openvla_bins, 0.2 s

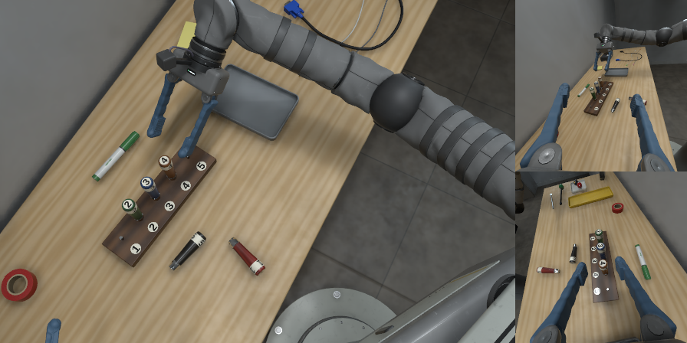R -162 -61 893, -42 82 39, -82 -52 23, 58. L -212 236 662, 14 -80 58, 92 32 22, 124. Camera 958, -2 -37 -93

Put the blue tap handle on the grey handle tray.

126 131 131 128 128 127 119 128 128 128 128 128 128 255
